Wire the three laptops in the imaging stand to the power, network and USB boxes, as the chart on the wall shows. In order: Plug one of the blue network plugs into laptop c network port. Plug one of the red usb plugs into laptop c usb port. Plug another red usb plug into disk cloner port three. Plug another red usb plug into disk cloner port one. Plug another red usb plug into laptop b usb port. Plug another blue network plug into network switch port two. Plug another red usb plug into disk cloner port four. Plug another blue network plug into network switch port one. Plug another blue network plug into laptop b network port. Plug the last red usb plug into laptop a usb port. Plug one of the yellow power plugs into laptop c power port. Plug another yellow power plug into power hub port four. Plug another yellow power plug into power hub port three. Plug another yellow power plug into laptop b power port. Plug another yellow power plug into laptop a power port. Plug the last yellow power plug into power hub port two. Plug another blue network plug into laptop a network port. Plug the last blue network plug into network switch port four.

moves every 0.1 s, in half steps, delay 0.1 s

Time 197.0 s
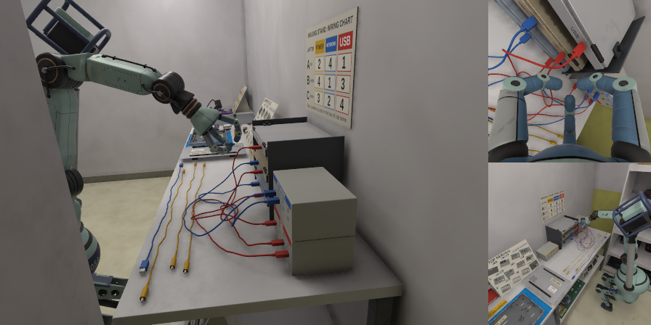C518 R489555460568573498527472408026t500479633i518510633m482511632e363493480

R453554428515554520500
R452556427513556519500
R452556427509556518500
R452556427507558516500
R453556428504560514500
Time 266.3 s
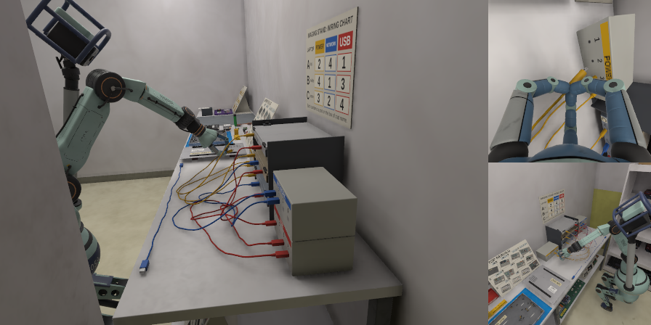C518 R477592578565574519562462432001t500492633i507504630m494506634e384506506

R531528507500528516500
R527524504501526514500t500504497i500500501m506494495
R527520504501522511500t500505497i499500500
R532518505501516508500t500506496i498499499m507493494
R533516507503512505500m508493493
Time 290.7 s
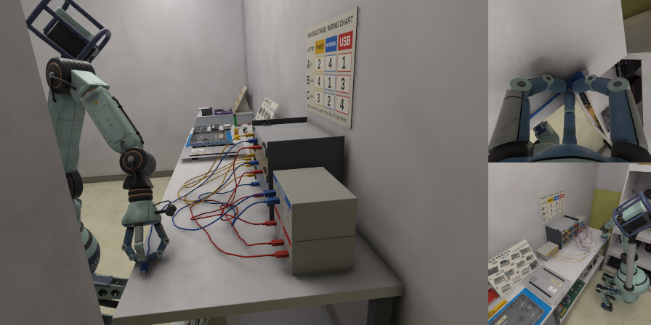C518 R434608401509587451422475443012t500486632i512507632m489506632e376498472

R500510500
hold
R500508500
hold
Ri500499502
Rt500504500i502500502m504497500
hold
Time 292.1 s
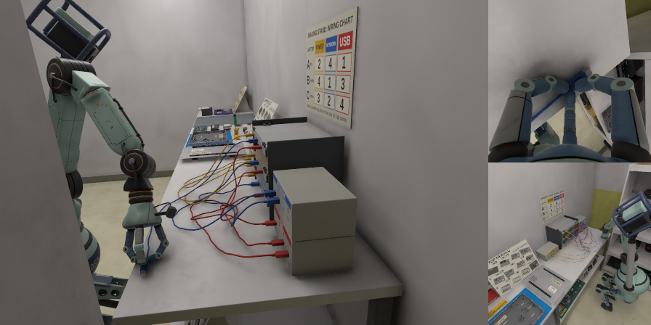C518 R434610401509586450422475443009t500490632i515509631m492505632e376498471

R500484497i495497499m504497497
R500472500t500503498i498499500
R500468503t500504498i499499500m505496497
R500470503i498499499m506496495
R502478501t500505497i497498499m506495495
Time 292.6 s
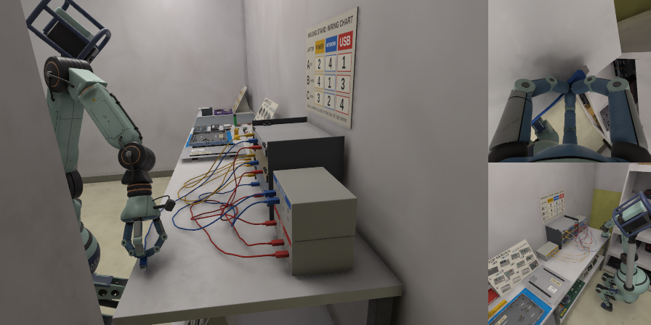C518 R434604401509587451422475442005t500490632i510506630m492506633e374497473

hold
hold
hold
R514494499500496500500
R529488496500492500500
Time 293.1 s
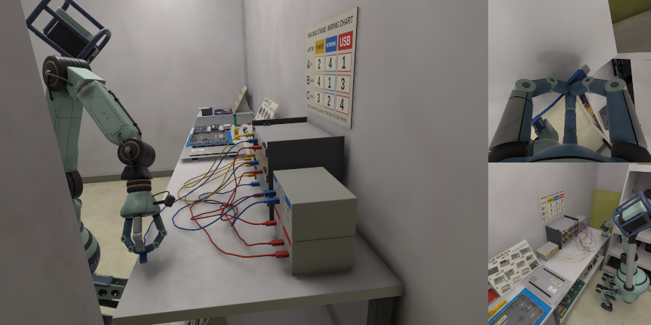C518 R434602401509587451422475442003t500491632i508505629m493506632e372497474

R542484493503486503500
R549482491505480507500
R556478489506474508500
R563476487508468506500
R564474485509466505500
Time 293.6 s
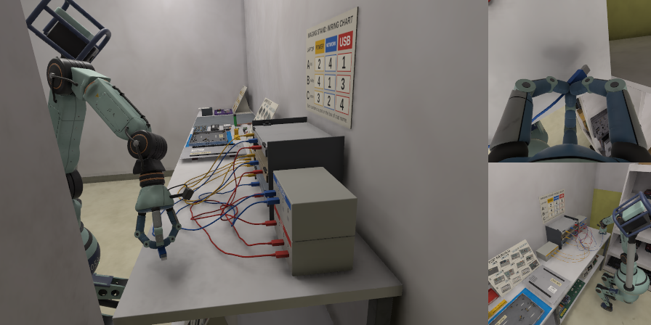C518 R447597399513589456435474428003t500491632i508505629m493506632e377499471

R563474487509466505500
R560476487507464504500
R559478489507464501500
R556478489507464498500
R554478488505464497500
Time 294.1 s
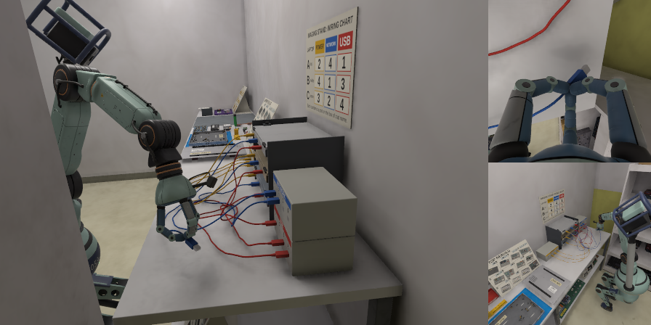C518 R464590396522592469463478410003t500491632i508505629m493506632e384503465

R553478486505464494500
R551480488505464494500t500505497m507494495
R550480489504464493500
R547482490502464491500t500506496i498499499m508494494
R546482491500464490500t500506497i499499500m507494495
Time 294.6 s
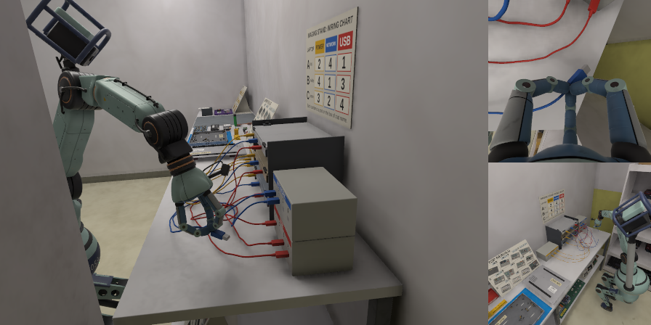C518 R479584394535592482494483402002t500491632i508505629m493506633e389508458

R545482490500466490500t500506496i498499499m508493494
R545484490499466489500t500507496i497498499m509492493
R543486492497466487500t500506497i499499500m507494495
R540488492497468487500t500506496i498499499m508493494
R536488494497470487500
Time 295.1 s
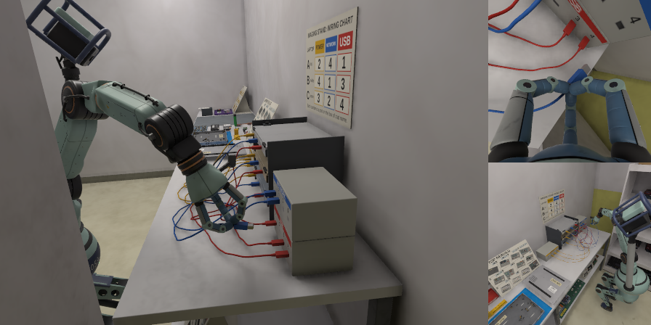C518 R491580392547588494524481405002t500492633i507504629m493506634e394514451

R534492494497474487500t500506496i498499499
R529494496499478489500
R531496497498482490500
R535496498496486492500
R536500501496492492500
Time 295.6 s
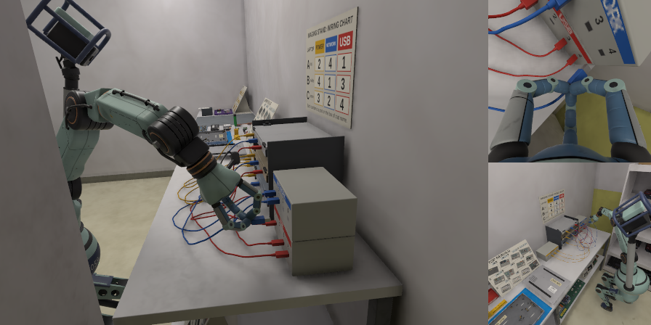C518 R500578391555583503542476413002t500492633i507504629m493506634e398520445

R530502501497496495500
R517500501
hold
hold
hold
R503500500
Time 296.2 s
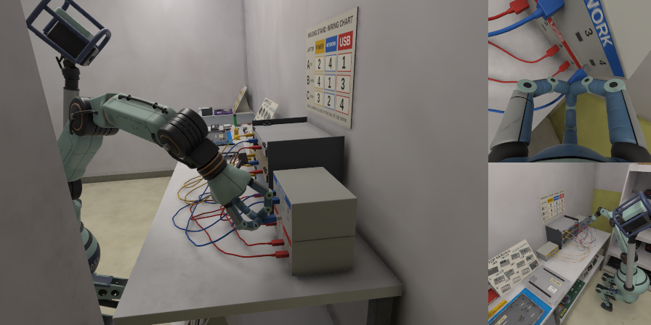C518 R505578391557582503544473414002t500492633i507504629m493506634e401524443

R507498501
R510498500
R510498500
R510500500
R508504499
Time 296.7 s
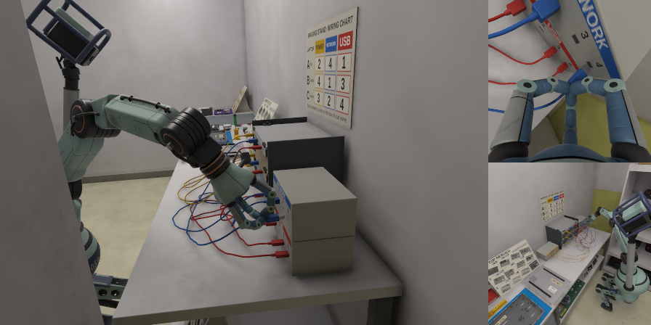C518 R507578391557582503544473414002t500492633i507504629m493506634e403526442

R508508496
R508508496
R507506498
R506500502
R506496505500504500500
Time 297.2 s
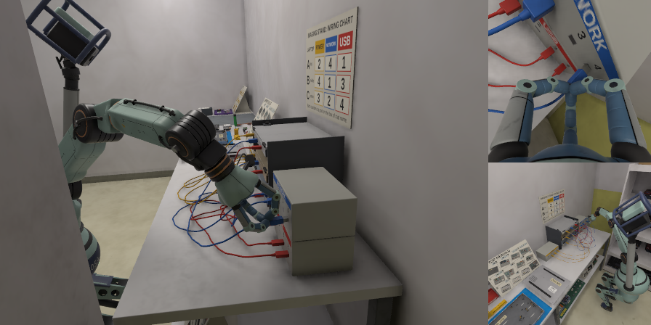C518 R509579390557582503544473414002t500492633i507504629m493506634e404528441

R509496505500506500500
R512498505501506498500t500507495i497499498
R513500503501508498500t500508495i497498498m510492492
R513500503t500508494i496498497m511491491
R513500503
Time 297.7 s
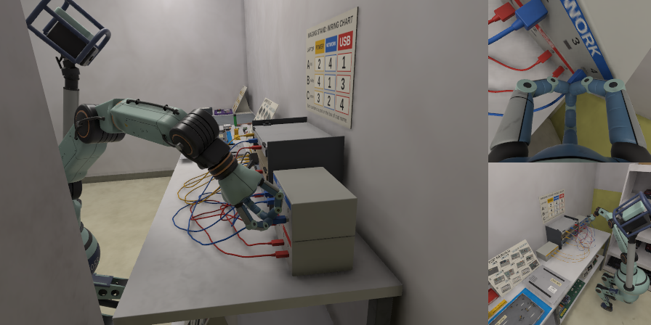C518 R511579391558582501539473412001t500492633i507504629m493506634e405529442

R516502503500500500500
R516502503
R513500503
R512500502
hold
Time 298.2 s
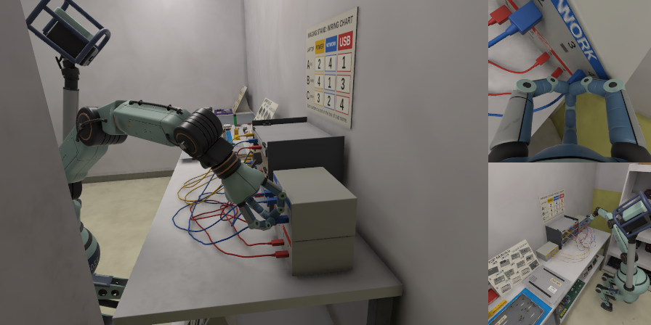C518 R513579392557582501539474412001t500491633i507504629m493506634e406530441

hold
R494500501t500506496i498500499m508494493
R479496501t500495500i507504502m497500497
R458478497t500483500i516510503m485506499
R441456496t500479502i518511503m480509500
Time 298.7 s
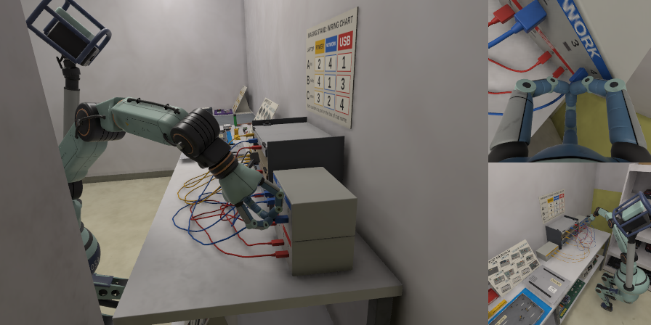C518 R510578392558582501539473412005t500490632i510505630m493506632e405528443

R431442508500500503500t500483501m483509501
R427438523502500504500
R423436530503498503500t500497500m497502500
R422440532t500500499
R428444531
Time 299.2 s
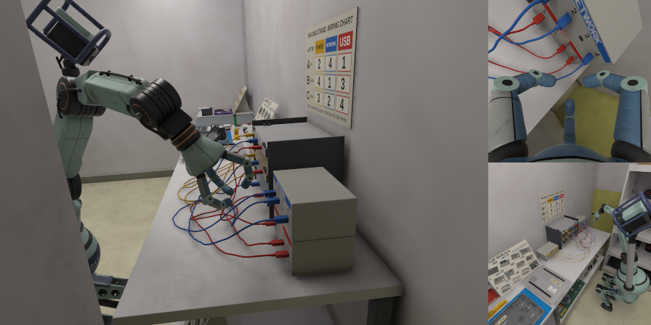C518 R491562396557582502539475412045t500469634i526515633m474515632e391511451

R437452529499498502500
R447460524
R456466518500500500500
R467472515500502500500
R475480511
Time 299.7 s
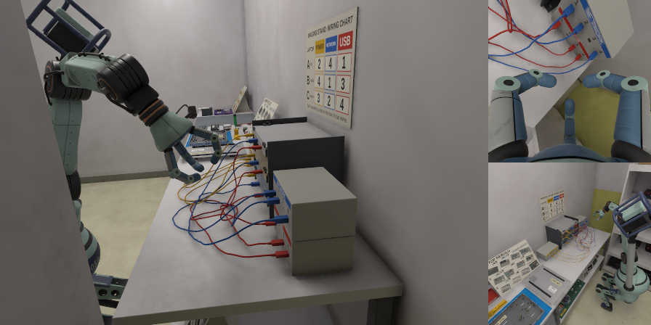C518 R476551402558582501539474412044t500470633i526515633m474515633e378501462

R486490507
hold
hold
hold
hold
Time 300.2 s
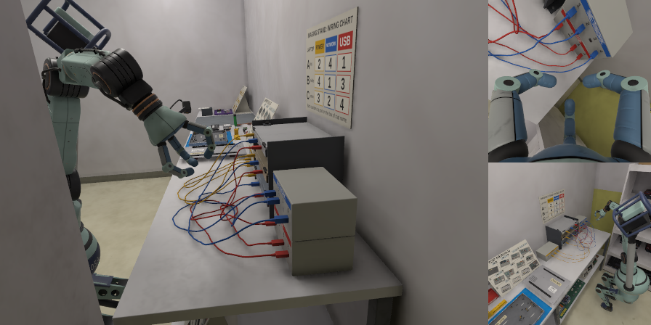C518 R473549404557582501539474412044t500470633i526515633m474515633e376499464

hold
hold
hold
hold
hold
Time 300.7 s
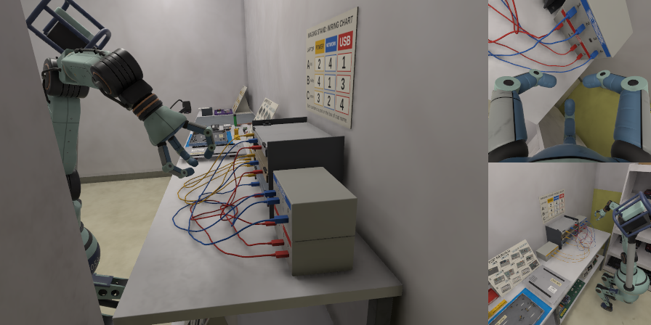C518 R473549404557582501539474412044t500470633i526515633m474515633e376499464

done
